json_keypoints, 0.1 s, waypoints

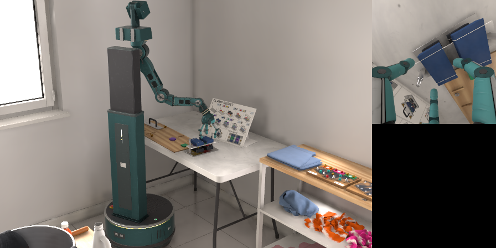R 214 -462 112, 0 0 -100, -7 100 0, 91, tips 0 -54 152, 47 27 153, -47 27 152. Base. Camera -2678 -1930 1288, 82 47 -32, 49 -87 0
{"arm": {"points": [213.6, -461.6, 231.8, 217.6, -517.2, 111.9, 209.7, -406.2, 111.8], "thumb": [0.0, -54.2, 152.0], "index": [46.6, 26.9, 152.6], "middle": [-46.6, 26.9, 152.3]}, "base": [0.0, 0.0, 0.000]}

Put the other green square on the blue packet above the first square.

{"arm": {"points": [212.8, -460.2, 244.4, 217.2, -516.7, 124.8, 209.2, -405.2, 124.0], "thumb": [0.0, -53.8, 152.0], "index": [46.5, 26.5, 152.6], "middle": [-47.0, 26.9, 152.3]}}
